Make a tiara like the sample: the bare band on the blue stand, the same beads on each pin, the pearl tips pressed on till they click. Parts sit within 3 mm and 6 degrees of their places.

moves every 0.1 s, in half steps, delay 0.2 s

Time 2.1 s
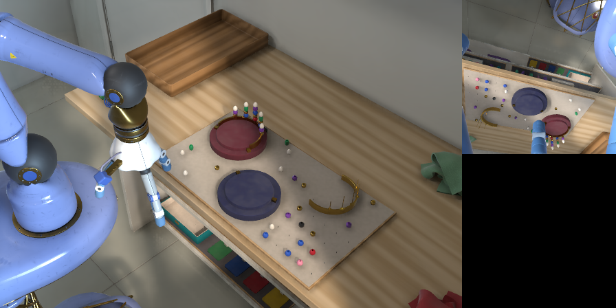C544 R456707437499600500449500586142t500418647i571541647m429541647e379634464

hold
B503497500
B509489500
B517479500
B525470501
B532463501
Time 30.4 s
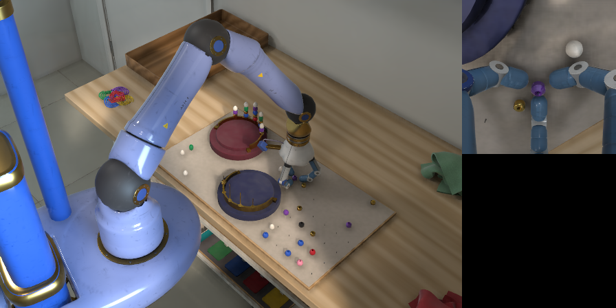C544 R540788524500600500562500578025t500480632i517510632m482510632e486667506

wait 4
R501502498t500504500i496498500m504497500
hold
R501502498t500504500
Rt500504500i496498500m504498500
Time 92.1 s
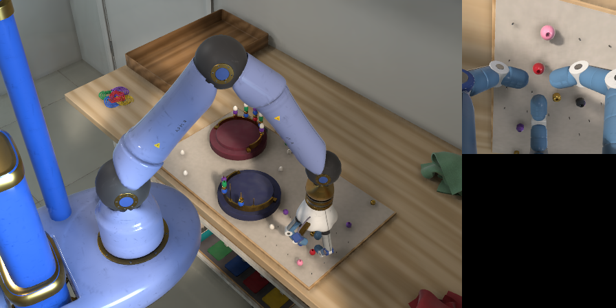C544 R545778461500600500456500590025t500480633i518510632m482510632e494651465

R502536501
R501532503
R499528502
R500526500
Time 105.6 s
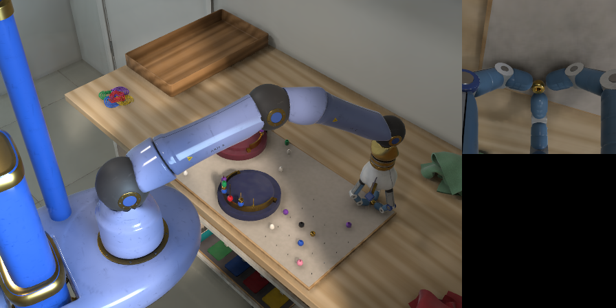C544 R589788502500600500442500582016t500484632i514508632m486508632e517691483

Rt500504500i496498500m504497500
Rt500499500i500500501m500499500
Rt500501499i498499498m503498498
Rt500503497i495497496m505496496
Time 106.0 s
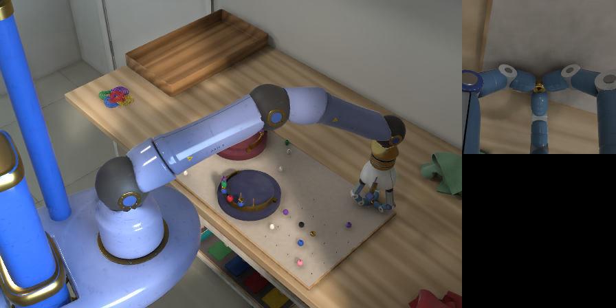C544 R589788502500600500442500582010t500487633i511506633m489507633e517691483

Rt500505497i494496495m507496495
Ri494497496
hold
hold
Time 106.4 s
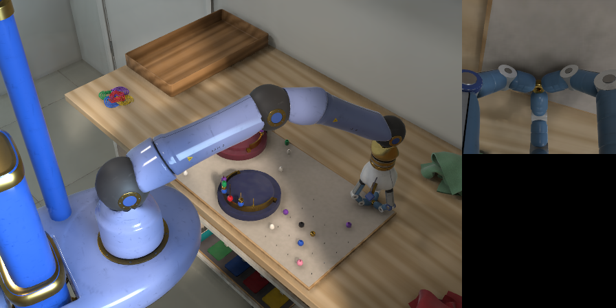C544 R589788502500600500442500582008t500487632i511505631m490506632e518692483

hold
hold
hold
hold
hold
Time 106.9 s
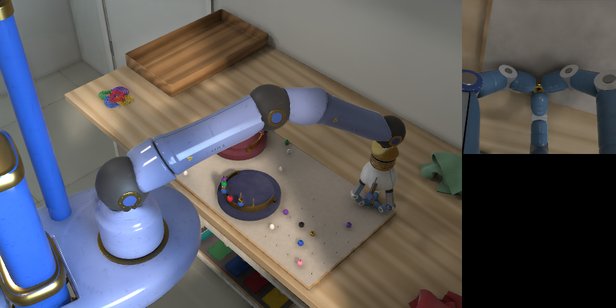C544 R589788502500600500442500582008t500488632i510506631m490506631e518692483

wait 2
R500500500
R500492500
R496482499
R469468499500502500500
R442460497500506500500
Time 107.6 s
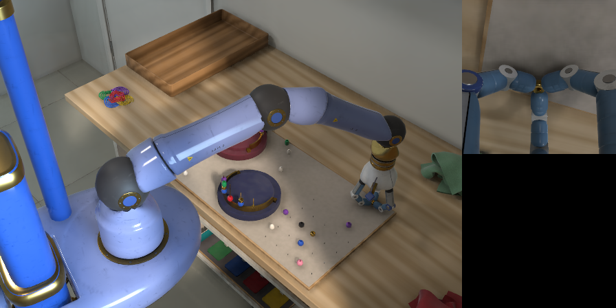C544 R589788502500600500442500582008t500488632i510506631m490506631e517691483

R417462495500510500500
R403470494500512500500
R397472496499512502500
R395472495499512502500
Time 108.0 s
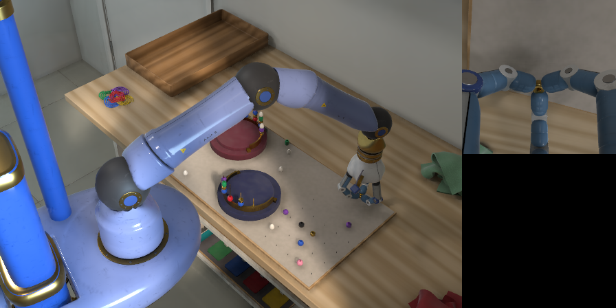C544 R578781501500600500446500584008t500488632i510506631m490506631e510675484

R396474494501512503500
R396474494499512504500
R395474495498512503500e429446498
R395474495499512502500e427448495
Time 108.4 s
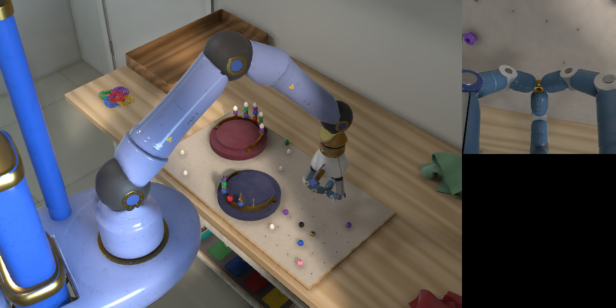C544 R558775500501600500453500588008t500488632i510506631m490506631e495658483

R397474496501512503500e430452487
R398474495501512503500
R396474494499512502500
R398472495498512503500
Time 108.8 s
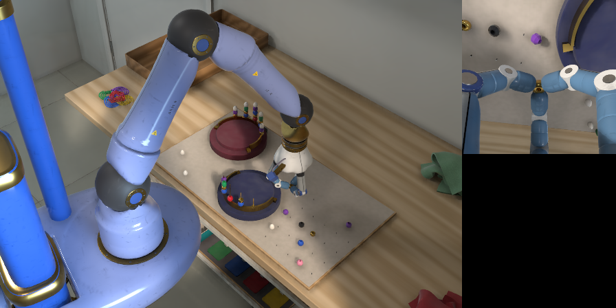C544 R532769499501600500462500592008t500488632i510506631m490506631e479646480

R398474495499512504500
R402476495501512503500
R421480496499510502500
R446486498499506502500i494497496m505496497
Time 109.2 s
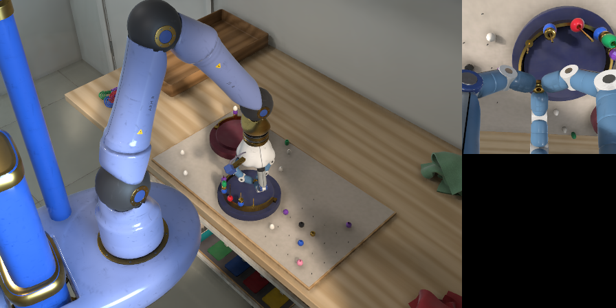C544 R509763497500600500470500596008t500488632i510506631m490506631e463637472

R472492498
hold
hold
hold
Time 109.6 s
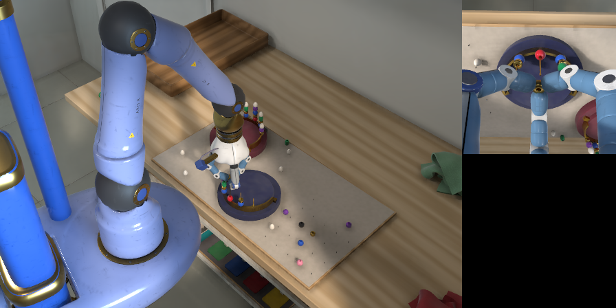C544 R496760496501600500475500597008t500488632i510506631m490506632e454634465

R501512503
R499524504
R501524503
R500520500
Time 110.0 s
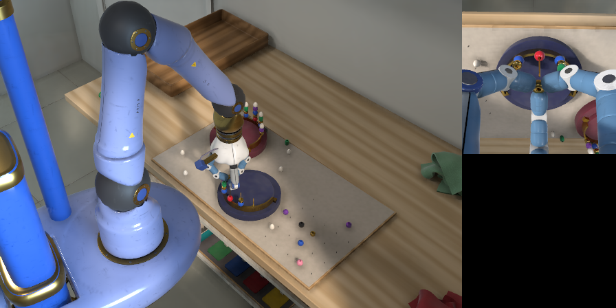C544 R496761496500600500475500597008t500488632i510506631m490506632e455635466

R500528500
R499540502
R500544500
R500540500500502500500
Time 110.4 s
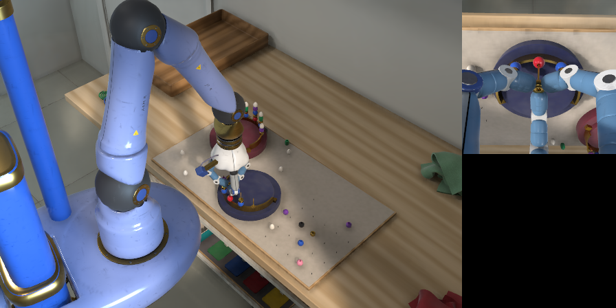C544 R496767497500600500475500597008t500488632i510505631m490506632e459636471

R500524500
hold
hold
hold
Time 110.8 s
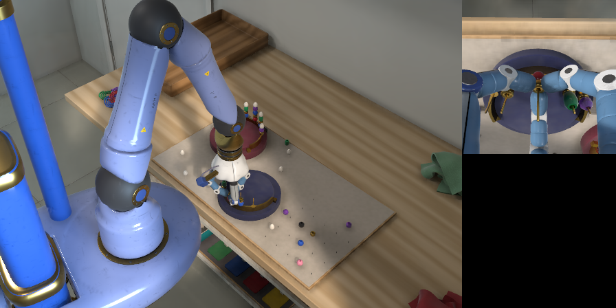C544 R496775497500600499476500597008t500488632i510505631m490506632e465639478

hold
hold
hold
hold
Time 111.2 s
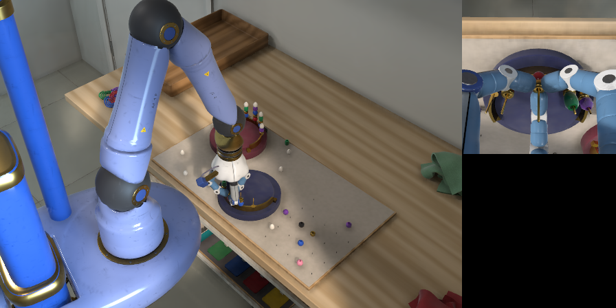C544 R496775497500600500476500597008t500488632i510505631m490506632e465639477

Rt500502498i497499498m503498498
Rt500500501i499500500m501500500
Rt500499500i501500500m499500500
Rt500498500i501501500m498501500
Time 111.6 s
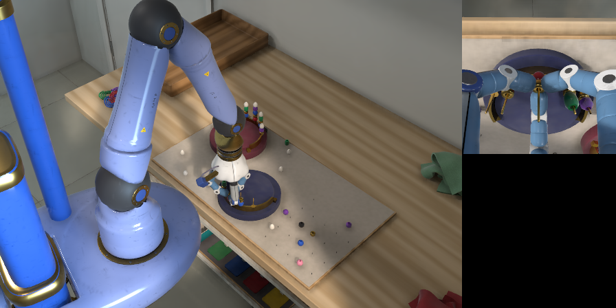C544 R496775497500600500476500597008t500487632i511506631m490506632e465639477

Rt500498500i502501500
Rt500497500i502502500m497501500
Rt500494500i505503500m494503500
Rt500495500
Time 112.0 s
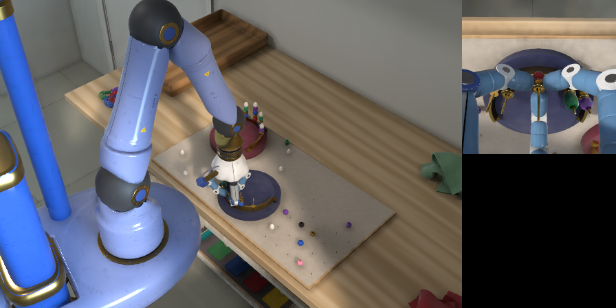C544 R496775497500600500476500597012t500485632i512506632m488507632e465639477

Ri504502501
Ri502502501
R500494500
R500482500
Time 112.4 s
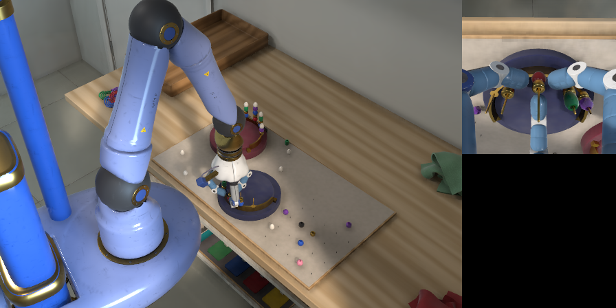C544 R496775497500600500476500597023t500480632i517509632m483510632e465639477

R500468500
R500456500
R510450492500504500500
R528450480500516500500
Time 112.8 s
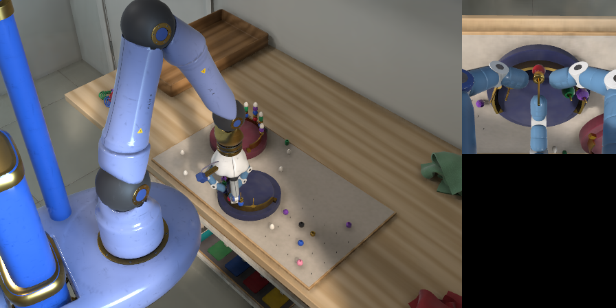C544 R496770497500600500476500597024t500480632i517510632m482510632e462638474

R545468468499526502500
R557494461499532502500
R563516460500534500500
R564526458498534499500
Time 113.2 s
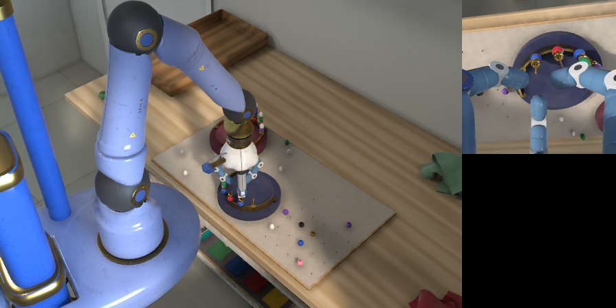C544 R504761492499600500490500599024t500480632i517510632m482510632e457635467

R562530457498534499500
R562530457499536497500
R562530457499536497500e553526521
R562530457500534500500e556530520
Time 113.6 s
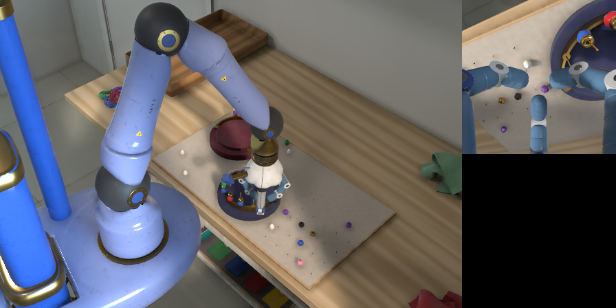C544 R518767483499600500517500599024t500480632i517510632m482510632e468639472

R562530457500534500500
R562528457499534497500
R552524465499530497500
R539518473501522498500
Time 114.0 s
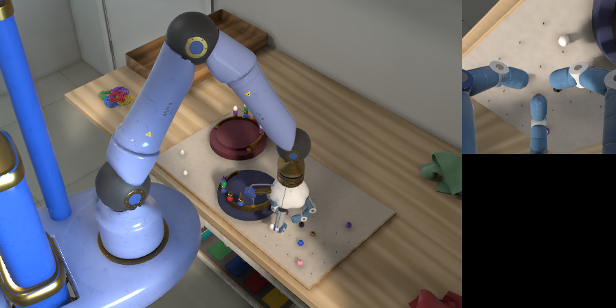C544 R532774473499600500543501590024t500480632i517510632m482510632e481645476

R523510484501514498500
R509504494
hold
R500500500
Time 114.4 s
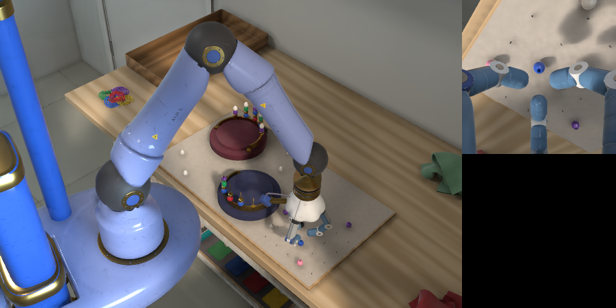C544 R539777468499600500556500583024t500480632i517510632m482510632e489650476

hold
R500508500
R499522502
R499532502
R500534500
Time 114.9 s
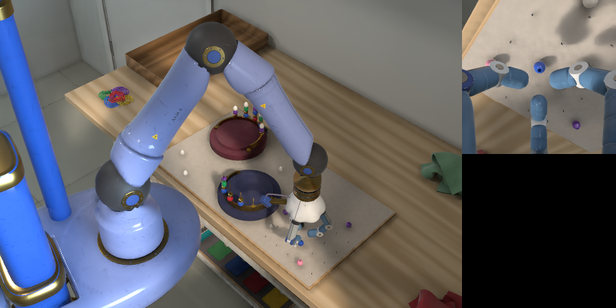C544 R539778468500600500556500583024t500480632i517510632m482510632e490651476

R500532500
R500528500
R500518500
R498508499
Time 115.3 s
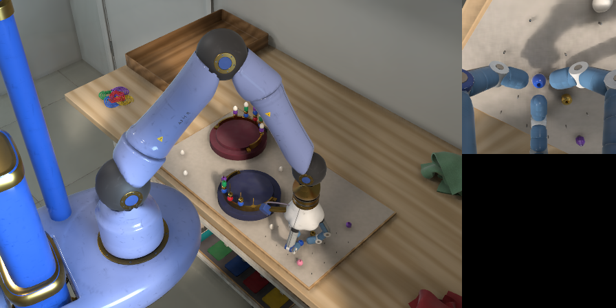C544 R539786468500600500556500583024t500480632i517510632m482510632e495655476

hold
R500502500m500500501
Rt500499501i501499501
hold
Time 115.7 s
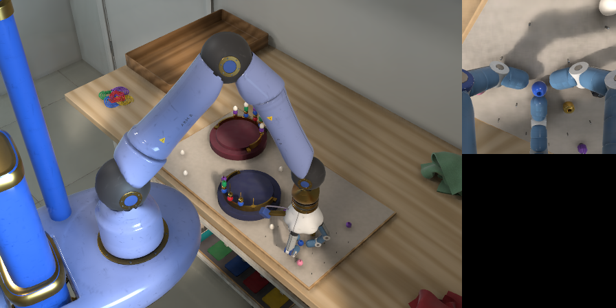C544 R539788468500600500556500583024t500480632i517511632m482510632e496656476

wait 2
Rm499501501
hold
Rt500499501
Ri502500501
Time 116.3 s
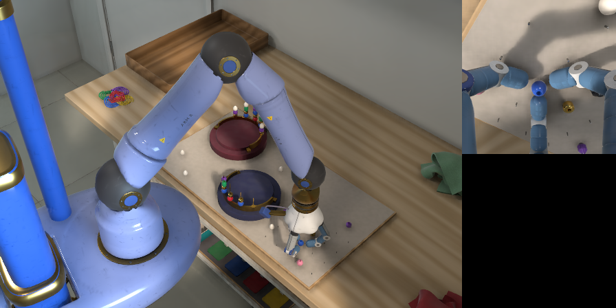C544 R539788468500600500556500583024t500480632i517510632m483510632e496656476

hold
Rt500499502
Rm499502501
Rt500505501i496497501m504498501
R500502500i496498500m504498500
hold
Rt500504500i495497500m505497500
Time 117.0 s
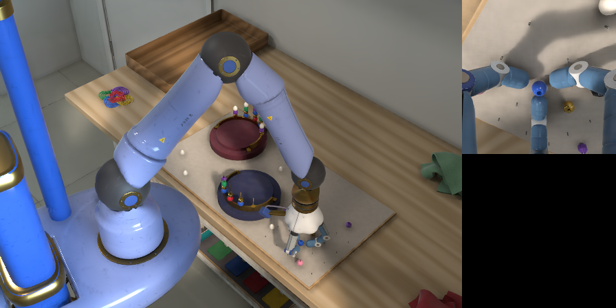C544 R539788468500600500556500583024t500480633i518510633m483510633e496656476

Rt500504500m504497500
Rt500504500i496497500m504497500
Rt500500499i499500499m501500499
Rt500501498i496498497m504498497
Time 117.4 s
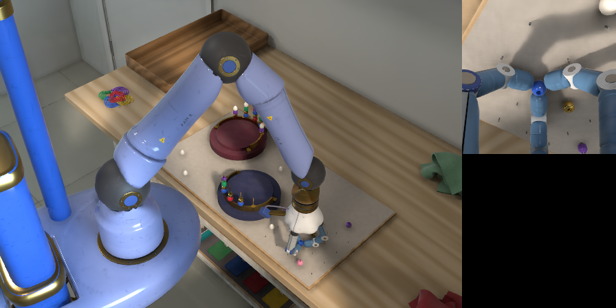C544 R539788468500600500556500583013t500485633i513507633m487507633e496656476

Rt500503497i493497495m507497495
Rt500505497i492496495m508496495
R500498500
R500488500
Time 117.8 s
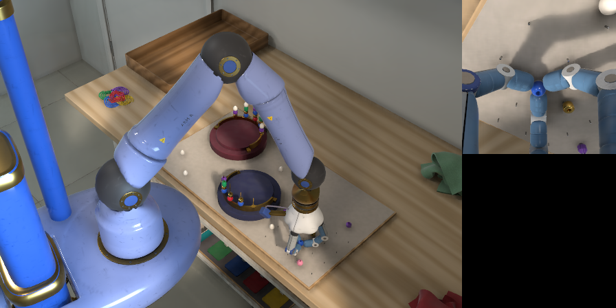C544 R539788468500600500556500583011t500485632i512506632m488506632e496656476

R491474506500496500500
R473458518500484500500
R457450529499474502500
R445454536499468502500
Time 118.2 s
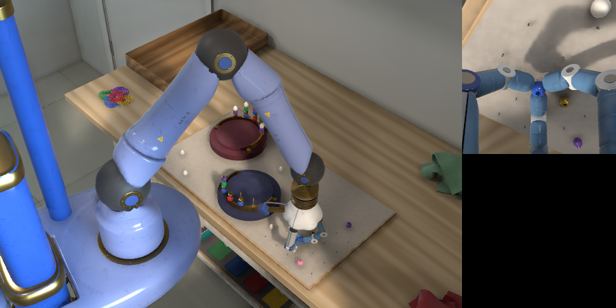C544 R538784469500600500553500585011t500486632i512506632m489506632e494654476

R439460541500464500500
R438460543500462500500
R436460542499462502500
R436462542499462502500
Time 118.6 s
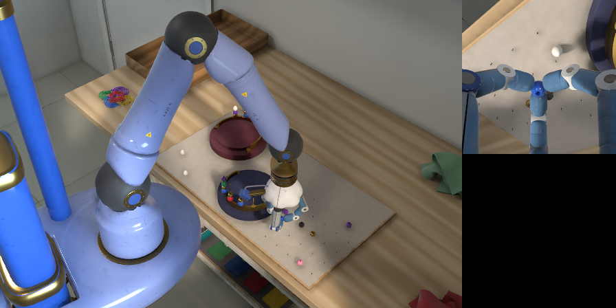C544 R525774478500600500530500595011t500486632i512506632m489506632e480645475

R439464541499464502500
R439466541501464503500
R438472543501462503500
R439478541500464500500
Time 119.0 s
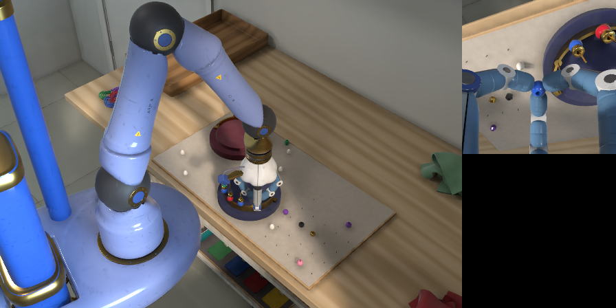C544 R511765487500600499501501600011t500486632i512506632m489506632e466638472

R445482536500468500500
R458488527501474503500
R473494518501484503500
hold
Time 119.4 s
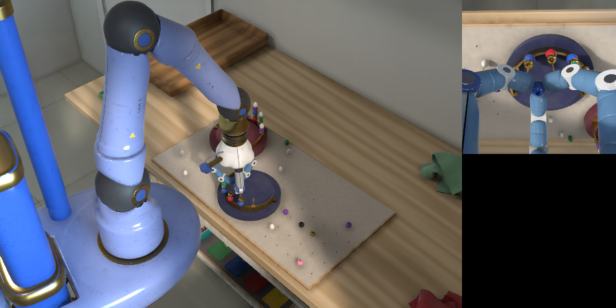C544 R499761495501600500476501597011t500486632i512506632m489506632e456635466

hold
hold
R502508501
R501518503
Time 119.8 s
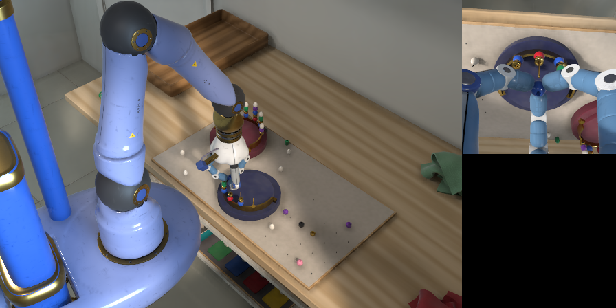C544 R496760497500600500471500596011t500486632i512506632m489506632e455635466

R502520501
R500518500
R498524499
R498532499
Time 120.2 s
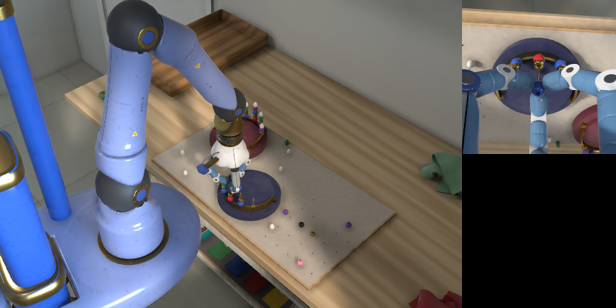C544 R497764497500600500471500596011t500486632i512506632m489506632e457635468

R500534500
R501530498
R499518497
Re499502509
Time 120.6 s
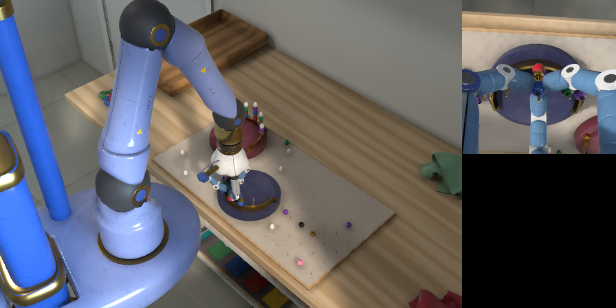C544 R496770497499600500471500596011t500486632i512506632m489506632e461637473

hold
hold
hold
hold
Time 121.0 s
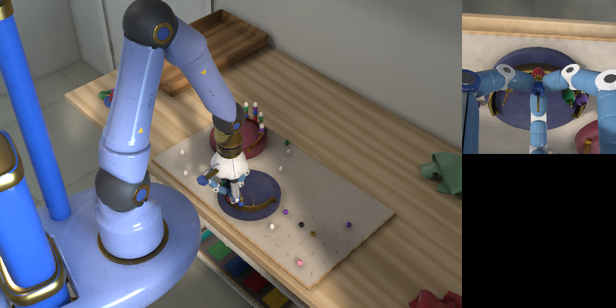C544 R496772496500600500471500596011t500486632i512506632m489506632e462638476

hold
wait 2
Ri494497497m506497497
Rt500502499i497498498m503499498
Rt500499500i499500500m501500500
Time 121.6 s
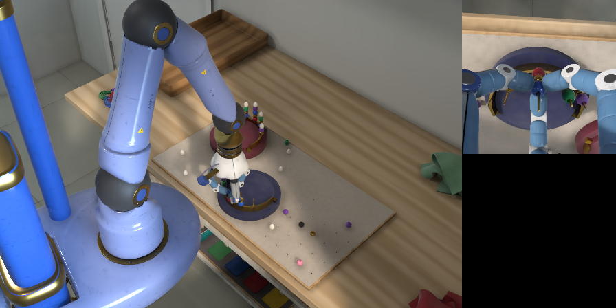C544 R496772496500600500471500596011t500486632i512506632m489506632e462638476

Ri501500500m499500500
Rt500498500i501501500m499501500
Rt500498499i502501499m498501499
Rt500497499i503502499m497502499
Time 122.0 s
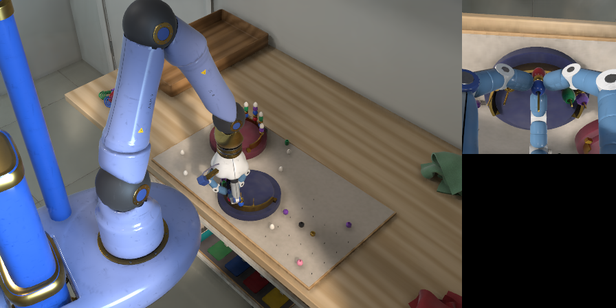C544 R496772496500600500471500596013t500485632i513507633m487507633e462638476

Rt500496500i504503500m495503500
Rt500497501
hold
hold
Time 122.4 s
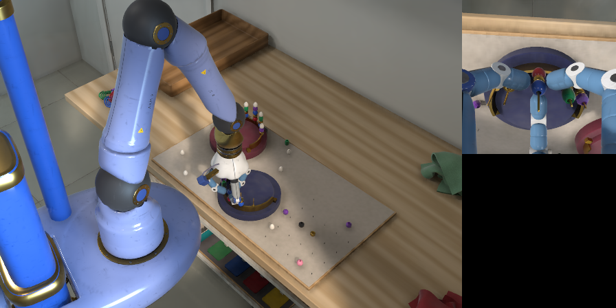C544 R496772496500600500471500596021t500481632i516509632m484509632e462638476

R500492500
R500478500
R506458499
R511438498
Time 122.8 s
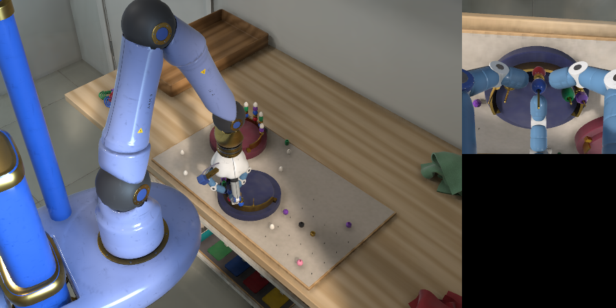C544 R496771496500600500471500596024t500480632i517510632m482510632e462638475

R536454493
R574490487
R599516482
R604522478
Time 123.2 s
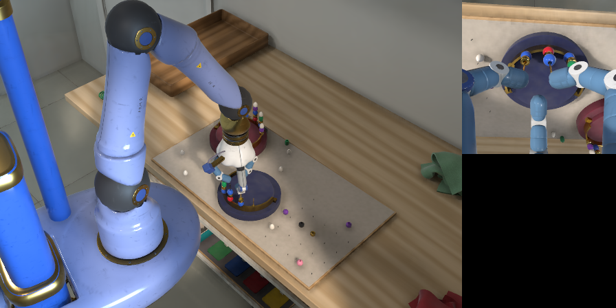C544 R502761495500600500471500596024t500480632i517510632m482510632e457635468

R601522478
R604522480
R605524479
R604524478499502497500
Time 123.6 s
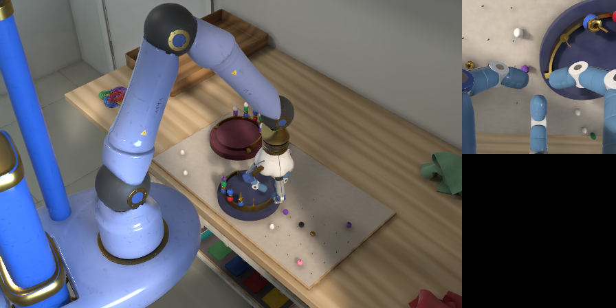C544 R525766491499600500471500596024t500480632i517510632m482510632e472641475

R603522479
R603522479
R603524479e566554505
R601524481e565558503
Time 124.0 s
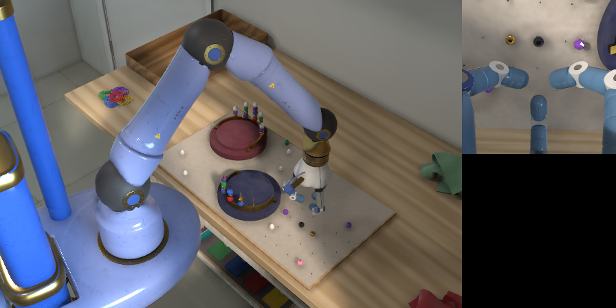C544 R548771487499600499472500596024t500480632i517510632m482510632e488651478

R585522484e554552498
R561524488
R533518493
R513508499
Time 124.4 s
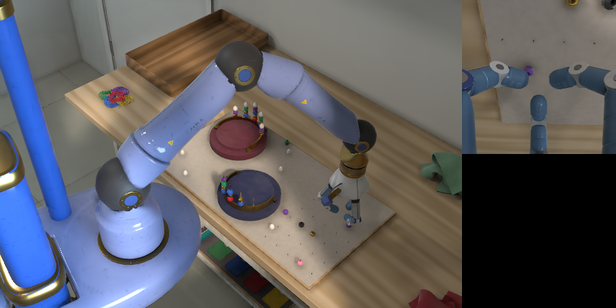C544 R568776483498600499472500596024t500480632i517510632m482510632e502663479

R503500499
hold
hold
R500508500
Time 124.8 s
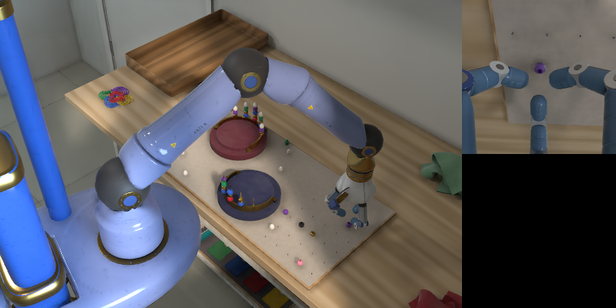C544 R571778482499600500472500596024t500480632i517510632m482510632e505666478

R499524502
R501534503
R501534503
R499530502
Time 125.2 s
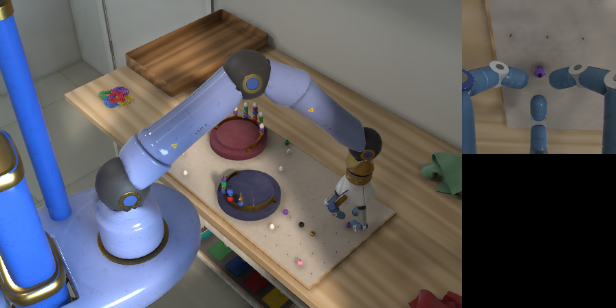C544 R570781482499600500472500596024t500480632i517510632m482510632e506667479

R500528500
R500518500
R500508500
R498502499
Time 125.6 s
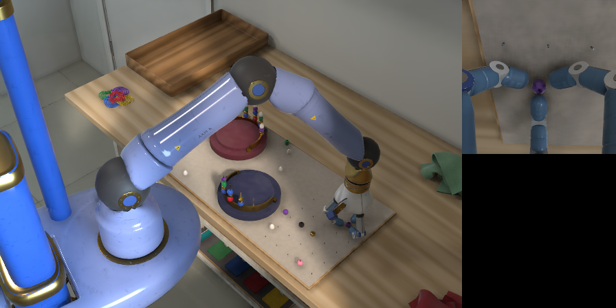C544 R571788483499600500472500596024t500480632i517510632m482510632e509671479

Ri501500501
hold
Rt500499501
Rm501500501
hold
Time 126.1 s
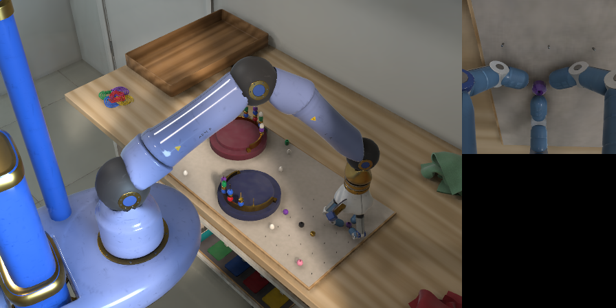C544 R571788483500600500472500596024t500480632i517510632m482510632e509672479

Ri501501501
hold
hold
Ri502501501
Rm501501501
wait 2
Rt500504500i497498500m504498500
Rt500505500i496498500m505497500
